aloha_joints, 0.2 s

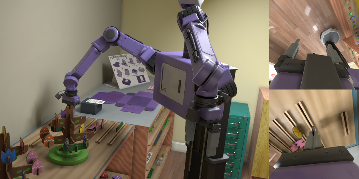R joints 134 48 -12 88 132 43 -58, 433 -544 880, 0 0 -100, 53 -85 0, 6. L joints 155 -14 -57 118 52 -75 -48, 333 483 1150, 0 0 -100, 0 -100 0, 94. Torso joints 816. Base. Camera 922 1194 1560, -44 -86 -27, -90 44 6
[2.711, -0.243, -0.990, 2.053, 0.916, -1.301, -0.831, 1.00, 2.342, 0.843, -0.211, 1.544, 2.303, 0.751, -1.010, 0.06, 0.816, 0.000, 0.000, 0.000]

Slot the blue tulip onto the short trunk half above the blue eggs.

[2.711, -0.240, -0.991, 2.051, 0.916, -1.301, -0.832, 1.00, 2.517, 0.694, -0.307, 1.786, 2.349, 0.686, -0.840, 0.00, 0.816, 0.000, 0.000, 0.000]
